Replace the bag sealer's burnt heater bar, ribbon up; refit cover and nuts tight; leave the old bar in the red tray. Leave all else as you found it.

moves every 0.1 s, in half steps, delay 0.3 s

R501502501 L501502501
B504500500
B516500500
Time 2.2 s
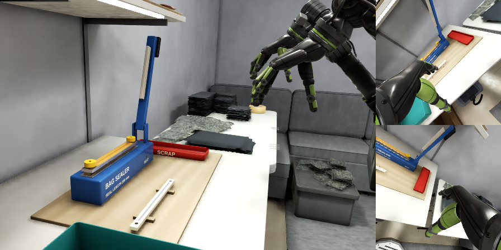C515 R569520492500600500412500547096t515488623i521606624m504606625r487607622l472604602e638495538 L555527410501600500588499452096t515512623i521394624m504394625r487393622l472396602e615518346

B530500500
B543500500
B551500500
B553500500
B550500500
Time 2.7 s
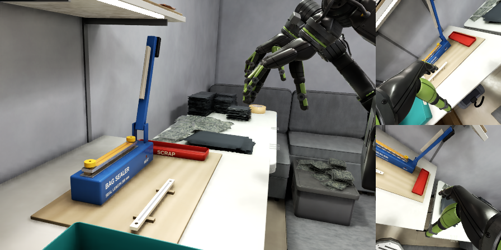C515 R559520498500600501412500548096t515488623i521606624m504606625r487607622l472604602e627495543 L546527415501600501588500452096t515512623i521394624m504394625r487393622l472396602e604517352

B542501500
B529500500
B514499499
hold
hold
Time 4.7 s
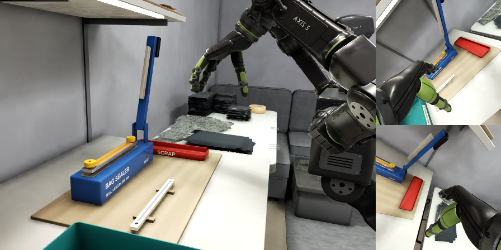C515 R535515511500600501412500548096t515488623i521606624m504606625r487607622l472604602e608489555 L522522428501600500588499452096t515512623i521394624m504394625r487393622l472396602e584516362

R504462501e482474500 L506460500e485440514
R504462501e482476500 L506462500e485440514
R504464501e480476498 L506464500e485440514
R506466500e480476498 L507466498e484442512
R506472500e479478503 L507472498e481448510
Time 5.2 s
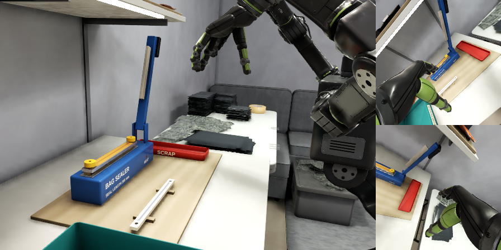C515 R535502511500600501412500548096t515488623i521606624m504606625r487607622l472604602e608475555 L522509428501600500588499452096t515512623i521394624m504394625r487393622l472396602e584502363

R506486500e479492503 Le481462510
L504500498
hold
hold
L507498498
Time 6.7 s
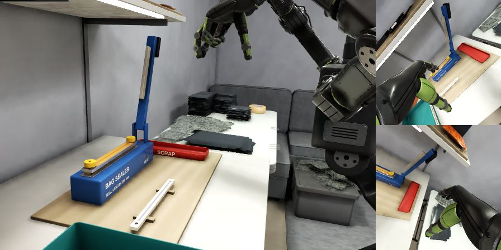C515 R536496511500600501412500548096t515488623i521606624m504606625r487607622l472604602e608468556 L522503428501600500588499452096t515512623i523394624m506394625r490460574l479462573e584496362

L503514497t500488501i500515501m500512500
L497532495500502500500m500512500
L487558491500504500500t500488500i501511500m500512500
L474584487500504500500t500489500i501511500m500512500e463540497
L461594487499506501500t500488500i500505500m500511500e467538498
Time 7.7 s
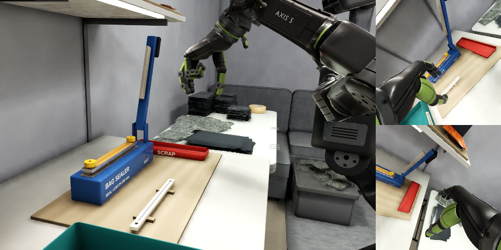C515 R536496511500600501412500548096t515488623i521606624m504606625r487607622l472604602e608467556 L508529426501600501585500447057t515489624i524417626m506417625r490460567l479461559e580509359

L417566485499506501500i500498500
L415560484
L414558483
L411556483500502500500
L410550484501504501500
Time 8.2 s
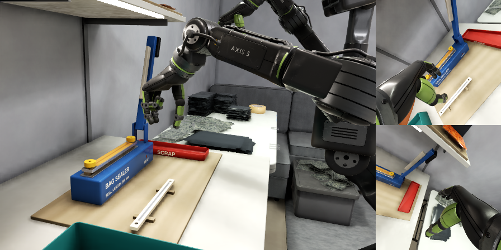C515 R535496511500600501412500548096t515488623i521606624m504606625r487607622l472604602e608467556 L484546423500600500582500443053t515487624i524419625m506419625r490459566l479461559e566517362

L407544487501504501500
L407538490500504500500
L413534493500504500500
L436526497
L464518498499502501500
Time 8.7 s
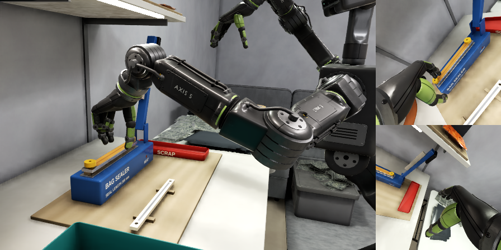C515 R535496511500600501412500548096t515488623i521606624m504606625r487607622l472604602e608467556 L456558419501600501580500440054t515488624i524419625m506419625r490459566l479461559e544539379

L486508498
L499504499
hold
L506502500
hold
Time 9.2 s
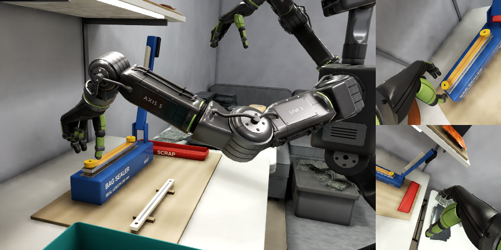C515 R536496511500600501412500548096t515488623i521606624m504606625r487607622l472604602e608467556 L445562419500600500579499439054t515488624i524419625m506419625r490459566l479461559e536540390

L507502501
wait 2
L509510502t500496500i500504500m500504500
L510518504t500494500i500505500m500505500
L511524502i500505500m500505500
L510526501t500496500i500505500m500505500
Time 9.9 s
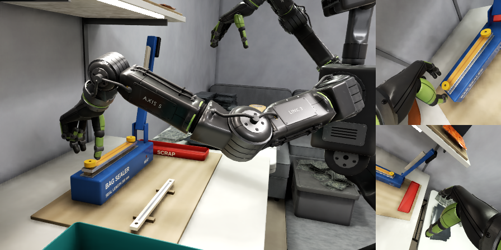C515 R535496511500600501412500548096t515488623i521606624m504606625r487607622l472604602e608467556 L444562419500600500579500439054t515488624i524419625m506419625r490459566l479461559e535540391

L508524499t500496500i500505500m500505500
L508520499i500504500m500505500
L508514499t500496500i500504500m500505500
Lt500496500i500504500m500505500
L507504498t500496500i500504500m500505500
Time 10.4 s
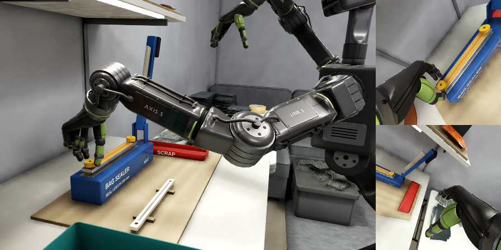C515 R535496511500600501412500548096t515488623i521606624m504606625r487607622l472604602e608467556 L445568419500600500579500439038t515480624i524427625m506428625r490459566l479461559e537543389

Lt500496500i500504500m500505500
Lt500496500i500504500m500505500
Lt500496500i500504500m500502500
Lt500495500i500504500m500500499
L508502499501492501500t499500500i500502500
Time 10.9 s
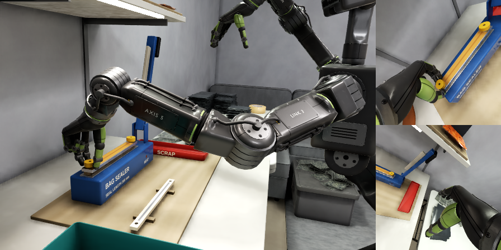C515 R535496511500600501412500548096t515488623i521606624m504606625r487607622l472604602e608467556 L445569419500600500579500439025t515475624i524433625m506435626r490459566l479461559e537543389

L507500498501462501500t501488497i499505499m500507498r500500499l500500499
L507500498500428500500t502480494i498508497m500511496r500500497l500500497
L506500500500410500500t503483495m500509497
L506500500501406501500t503481494i498509497m500510496r500500497l501500497
L504500501503406500500t503478492i499511496m499511495r500500497e465510557
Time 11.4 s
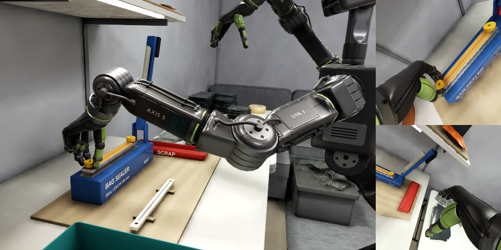C515 R535496511500600501412500548096t515488623i521606624m504606625r487607622l472604602e608467556 L445570419500600500590500455020t514472624i524436625m506437625r490459565l479460559e540544386

L504500501503408500500t504475491i498513496m499513495l501499498
L504500501501440501500t504472489i498514495m499514494r500500497l500500498
L506500500501478501500t505469487i497515495m500515494l500500498
L506500500r500499497l500500498
Ll500499498
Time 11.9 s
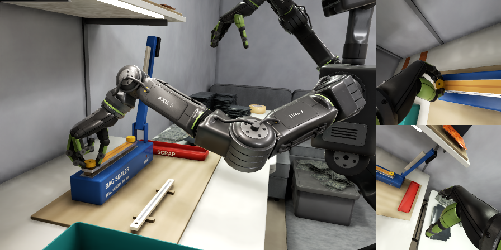C515 R536496511500600501412500548096t515488623i521606624m504606625r487607622l472604602e608467556 L445569419500600500593500537018t514471624i524437625m505438625r491460561l479460555e536545391

L506500500500500500500t504472489i498514495m500513494r499499498
Lt504471488i498515495m500514494r499499499l500499499
Lt504475491i498513496m500512495
Lt501490497i499505498m500505498
Lt500501500i500499500m500499500r501501501l500501500
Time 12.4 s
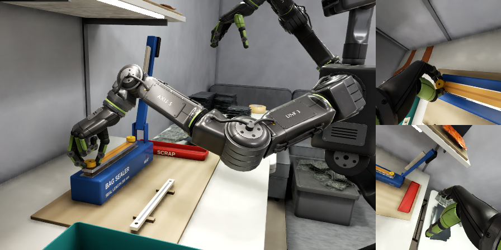C515 R536496511500600501412500548096t515488623i521606624m504606625r487607622l472604602e608467556 L445569419500600500591500541018t515470624i524436625m506438625r490459557l479459552e536545392

Lt500503500i500497500m500497500
Lt500504500i500495500m500495500
Lt500510500i500489500m500489500r500500503l501501502
Lt500508500i500493500m500488500r499500504l501501505
Lt500505500m500494500
Lt500501500m500499500
Lm500502500r500500502l500500502
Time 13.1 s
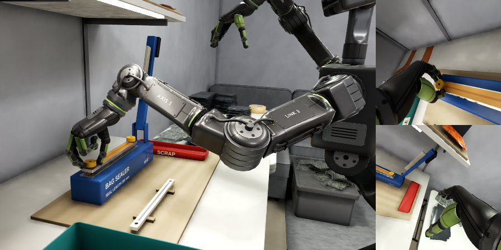C515 R536496511500600501412500548096t515488623i521606624m504606625r487607622l472604602e608467556 L445569420500600500591500541036t515479624i524427625m506428625r491459559l479460553e536545392

L506502500501504501500r500500502
L506502500500534500500r500500502l500500502
L504500498500566500500r500500502l500500502
L497498495501552501500r500500502
L488500495501520501500
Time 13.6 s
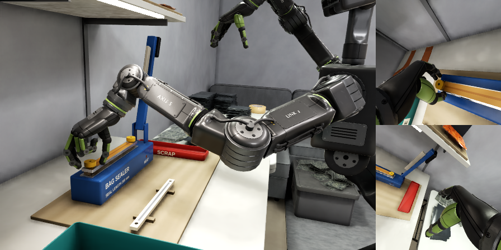C515 R535496511500600501412500548096t515488623i521606624m504606625r487607622l472604602e608467556 L445570420500600500595500531040t515481624i524426625m506426625r490459564l479461558e537545390

L481500513
L475502526
L464502514t501496500
L457502491t502492500
L474502466t499489499
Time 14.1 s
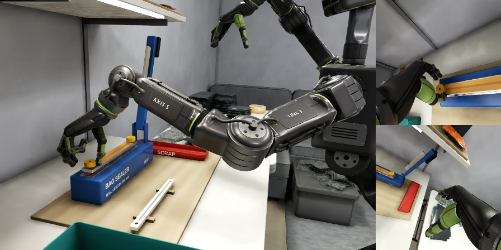C515 R536496511500600501412500547096t515488623i521606624m504606625r487607622l472604602e608467556 L440569422501600500600499507046t514487625i524426625m506426625r490459565l478461559e535544393

L501502448t496491499
L532500451t495496499
L555500471t494500500
L550500507t498504501
L532502536t500505501e486506525
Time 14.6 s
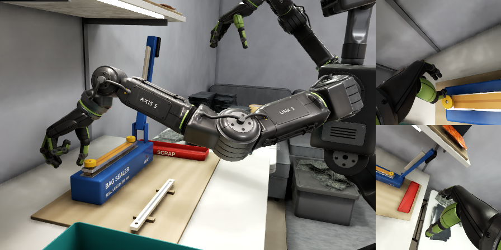C515 R535496511500600501412500548096t515488623i521606624m504606625r487607622l472604602e608467555 L435569415500600500600500507034t516475624i524426625m506426625r490459565l478461559e534543394

L507502546
L486500543t506503500
L466502523t508498500
L456502496t508491500
L471502466t503487499
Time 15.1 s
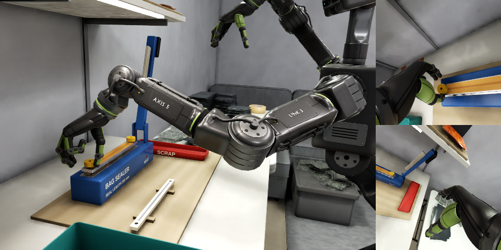C515 R536496511500600501412500547096t515488623i521606624m504606625r487607622l472604602e608467556 L440569421500600500600500507048t510489624i524426625m506426625r490459565l478461559e535544392

L498502448t499488499
L531500450t496493499
L555500471t494499500
L550502507t495504501
L534502538t497508501
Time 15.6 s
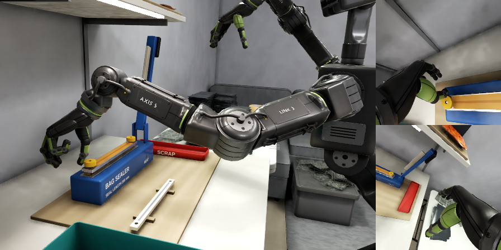C515 R535496511500600501412500548096t515488623i521606624m504606625r487607622l472604602e608467555 L435569415500600500600500507032t519473623i524426625m506426625r490459565l478461559e534542394

L509500548t500508501
L486502546t505506501
L466502526t509500501
L456502498t511492501
L470502468t506486500
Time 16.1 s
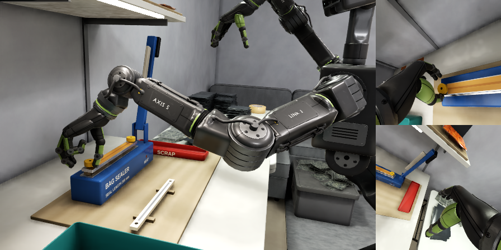C515 R536495511500600501412500547096t515488623i521606624m504606625r487607622l472604602e608467556 L440569421501600500600499508048t507489624i524426625m506426625r490459565l478461559e535544392

L497500446t500486499
L529500449t496491499
L555500468t493498499
L553502504t493506501
L534502538t496511502e486506525
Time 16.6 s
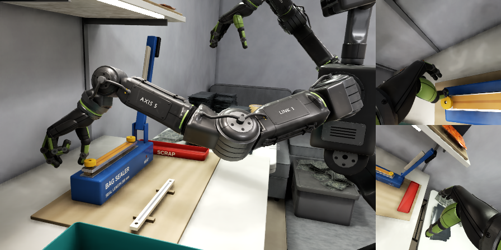C515 R535496511500600501412500548096t515488623i521606624m504606625r487607622l472604602e608467555 L434569416500600500600500508030t522471623i524426625m506426625r490459565l478461559e534543394

L507502549t499510501
L486500546t504508501
L466502526t508501501
L454502497t510493501
L471502466t506486500
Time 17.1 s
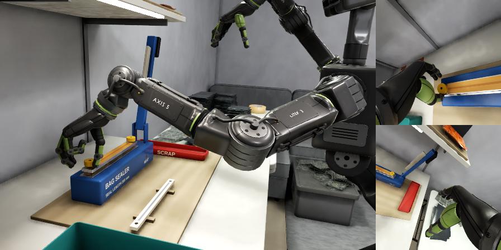C515 R536495511500600501412500547096t515488623i521606624m504606625r487607622l472604602e608468556 L440569421501600500600499508048t507489624i524426625m506426625r490459565l478461559e535544392

L497500446t500486499
L529500449t495491499
L553502467t492498500
L554502502t492506501
L536502537t495511502
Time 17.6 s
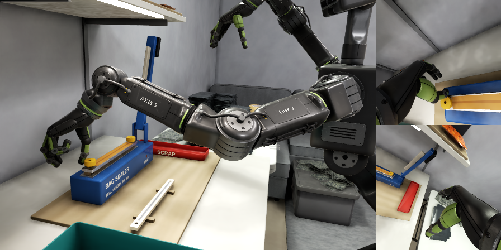C515 R535496511500600501412500548096t515488623i521606624m504606625r487607622l472604602e608467555 L434569416500600500600500508030t522471623i524426625m506426625r490459565l478461559e534542394

L507500549t499509501
L483502546t503507501
L466502523t508501500
L456502496t510493500
L470502468t506485500
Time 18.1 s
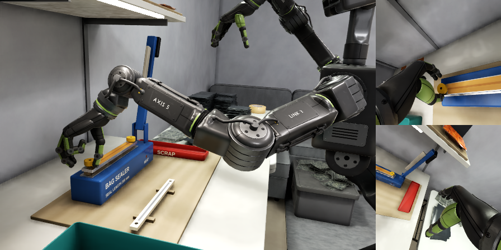C515 R536495511500600501412500547096t515488623i521606624m504606625r487607622l472604602e608468556 L440569421501600500600499508048t506489624i524426625m506426625r490459565l478461559e535544392

L497502446t500483499
L529502449t495488499
L555502465t492497500
L552502501t491506501
L535502536t495511502
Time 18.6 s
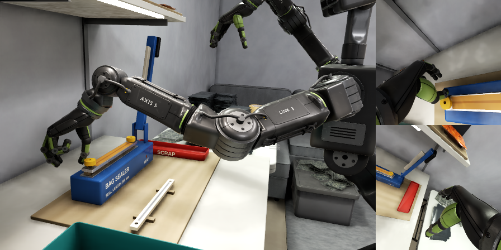C515 R535496511500600501412500548096t515488623i521606624m504606625r487607622l472604602e608467555 L434569416500600500600500508029t522470622i524426625m506426625r490459565l478461559e534543395

L507500549t498510502
L486502546t504508502
L468502525t509502501
L456502496t509493500
L471504464t502491499
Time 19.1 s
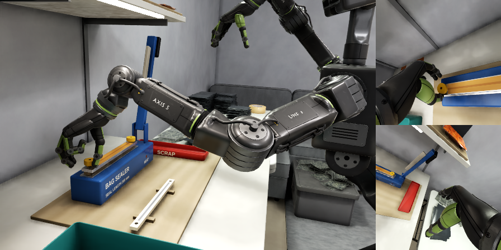C515 R536495511500600501412500547096t515488623i521606624m504606625r487607622l472604602e608468556 L440569421501600500600499508048t508489624i524426625m506426625r490459565l478461559e535545393

L499502446t499493499
L532500451t496497500
L556500472t495503501e514506478
L557500508t497507501e509508490
L545500537t499505500e494508513
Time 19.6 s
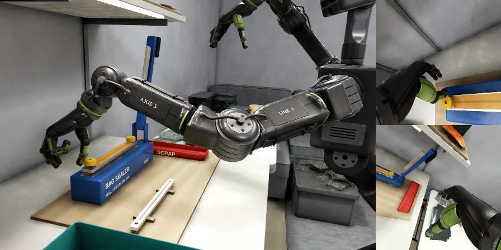C515 R535496511500600501412500548096t515488623i521606624m504606625r487607622l472604602e608467555 L435569415500600500600500508033t517474623i524426625m506426625r490459565l478461559e534543394

L529502534t500503500e485508526
L516500512e482508529
Lt501500500
hold
L508500497
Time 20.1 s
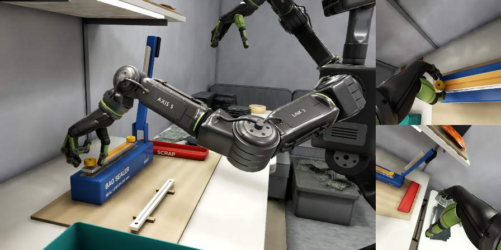C515 R535496511500600500412500548096t515488623i521606624m504606625r487607622l472604602e608468556 L444569420500600500600500507040t514481624i524426625m506426625r490459565l479461559e539543387

hold
hold
hold
hold
hold
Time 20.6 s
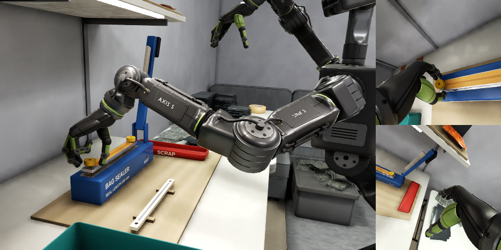C515 R536496511500600501412500548096t515488623i521606624m504606625r487607622l472604602e608468556 L445569419500600500600500508040t515481624i524426625m506426625r490459565l479461559e539543387

hold
L508500499
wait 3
Lt500495500i500504500m500505500
L507498498
Li500504500m500505500
Lt500496500i500504500m500505500
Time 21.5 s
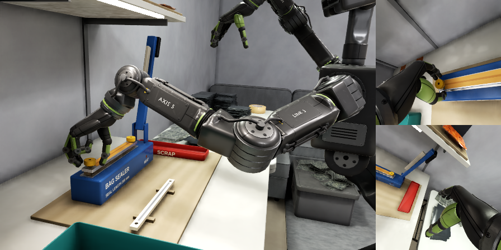C515 R535496511500600501412500548096t515488623i521606624m504606625r487607622l472604602e608468556 L445569419500600500600500507040t515481624i524426625m506426625r490459565l479461559e539543386

Lt500496500i500504500m500505500
L504502498501492501500t500496500i500504500m500505500
L506502500500456500500t500496500i500504500m501500500
L507502501500422500500t500496500i500504500m500499500
L507496501501440501500t500498499i500501500m500503499
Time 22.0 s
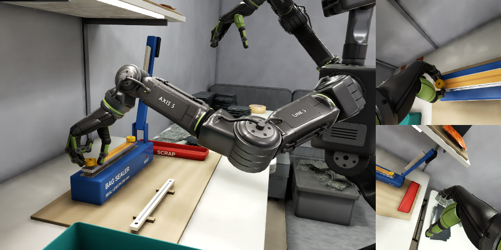C515 R535496511500600501412500548096t515488623i521606624m504606625r487607622l472604602e608468556 L445569419500600500600500508025t515474624i524433625m506434626r490459565l479461559e539543386

L506494500t501492498i499504499m500507498r500500499l500500499
L507490498500496500500t502486496i499508498m500510497r500500497l501500497
L507490498t502487496m500507497
L506494500t501490497i499505498m499505498r500500497l501499497
Lr500500497
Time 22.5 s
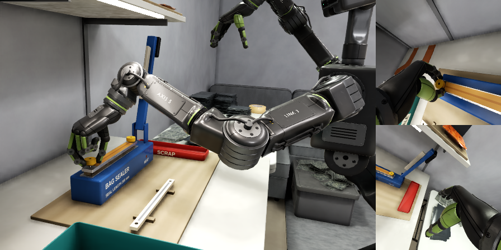C515 R535496511500600501412500548096t515488623i521606624m504606625r487607622l472604602e608468556 L445568419500600500589500546021t515471624i524435625m506436625r490459565l478461559e535544393

L506500500l500500498
Lr500500497l500500498
hold
Lt501489497r500499497l500499498
L506498500i499506498m500505498l500499498
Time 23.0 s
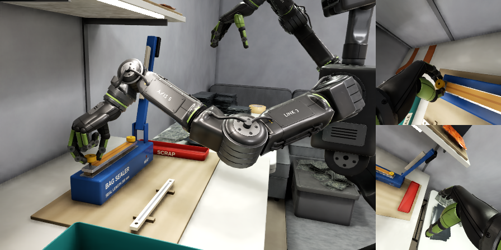C515 R535496511500600501412500548096t515488623i521606624m504606625r487607622l472604602e608467556 L445566420500600500589500546020t515471624i524435625m506436625r490459559l479460554e535544393

L506490500500504500500
L510484504500510500500t501488497m500506498r500499499l500499499
L532484518501520501500
L557488535501530501500r499499499
L577494549500536500500t501486496i499507498r499499499
L586500560500538500500t501485495i499508498m500507497
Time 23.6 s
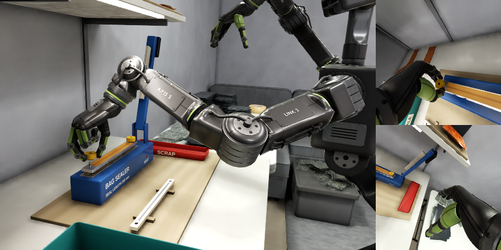C515 R535496511500600501412500548096t515488623i521606624m504606625r487607622l472604602e608468556 L446564421500600500591500541020t515471624i523435625m506436625r490458557l478459551e536543391

L586510565501538499500m500508497
L582518567501538499500t501485496
R503502500 L575528569501538499500e499516507
L568540568503536500500
L559560560501534501500
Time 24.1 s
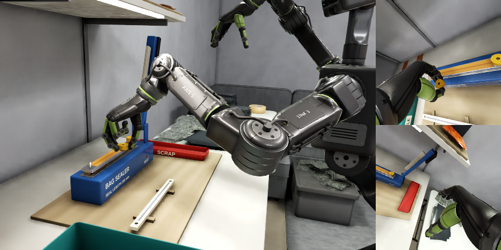C515 R536496511500600501412500548096t515488623i521606624m504606625r487607622l472604602e608468556 L467564436500600499600500507019t515470624i524435625m506437625r490457556l478458551e543544381

L547578550500530500500
L529588528501520499500
L513586509501510499500
L507566501500504500500
L504538498
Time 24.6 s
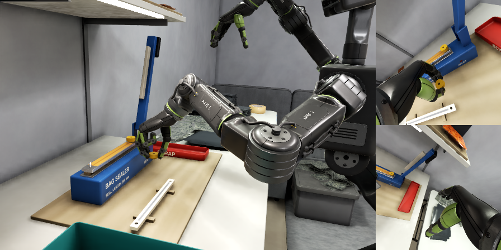C515 R535496511500600501412500548096t515488623i521606624m504606625r487607622l472604602e608467555 L482579452500600500597500476019t515470624i524435625m506437625r490457556l478458551e548547378

L503516497
hold
hold
hold
hold
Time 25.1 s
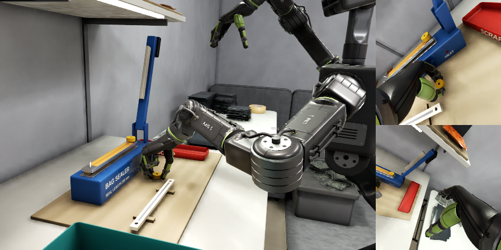C515 R535496511500600501412500548096t515488623i521606624m504606625r487607622l472604602e608467555 L482592453500600500596500473019t515470624i524435625m506437625r490457556l478458551e549550378

hold
L504500496
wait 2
Lt500485495
hold
Lt500492498i499504499m500504499
L503498497t501500500i500499500m500501500
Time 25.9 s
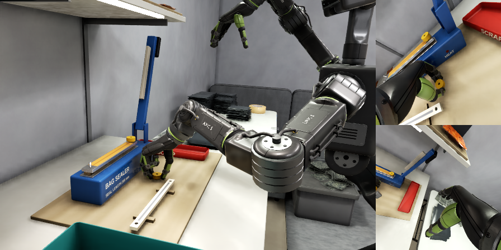C515 R535496511500600501412500548096t515488623i521606624m504606625r487607622l472604602e608467555 L482592453500600500596500473019t515470624i524435625m506437625r490457556l478458551e549549378

Lt501502500i500498500m500498500
Lt501504500i500496500m500496500
L504500498t500510500i500489500m500488499r500501502l500501501
Lt500515500i500486500m500484499r501503503l500500503
L504492498m500488500r500502506l500501504
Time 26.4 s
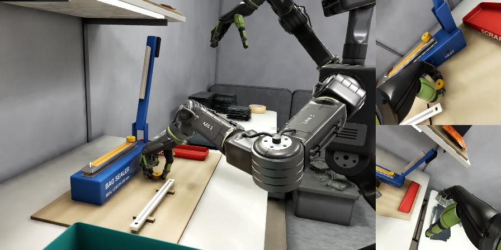C515 R535496511500600501412500548096t515488623i521606624m504606625r487607622l472604602e608467555 L482591453500600500596500473025t515473624i524433625m506434625r490457556l478458551e549549378

L504478498i500495500r500501504
L501456499501506501500l501502505
L500436500500516500500r500500502l501502503
L496426502500524500500r500500502l501501503
L491428508500532500500r500500502
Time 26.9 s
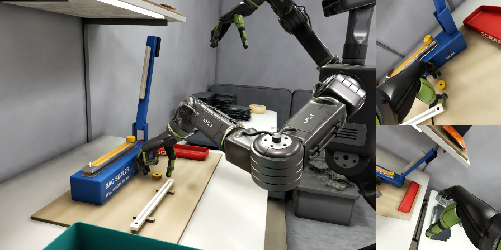C515 R535496511500600501412500548096t515488623i521606624m504606625r487607622l472604602e608467555 L482586453500600500596500471054t515488624i524419625m506419625r490460562l478460556e549548378

L482438514501536501500r500500502
L478450518501538501500r500500502l500500501
L476460521500538500500
L476468524500538500500r500500501
L473476527500538500500
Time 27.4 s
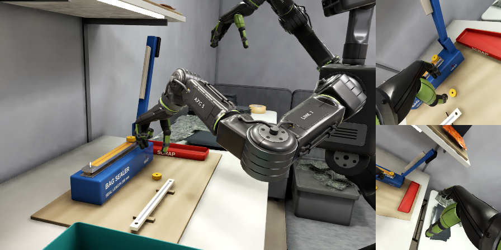C515 R535496511500600501412500548096t515488623i521606624m504606625r487607622l472604602e608467555 L478568456500600500583500444054t515488624i524419625m506419625r490460565l479461559e544545382

L471482527501538501500
L471488527500536503500
L468492528500536503500
L466494529500536500500
L468498530500536500500
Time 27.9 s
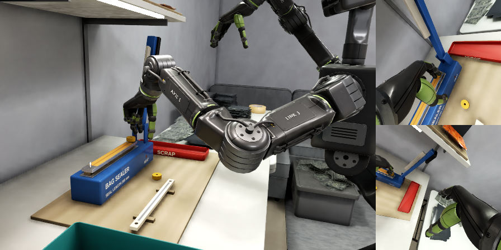C515 R535496511500600501412500548096t515488623i521606624m504606625r487607622l472604602e608467555 L469562464500600500557500418054t515488624i524419625m506419625r490460566l479461560e534546395

L476500527501530501500
L487500518500520503500
L495500509500510503500
L500500503501504501500
hold
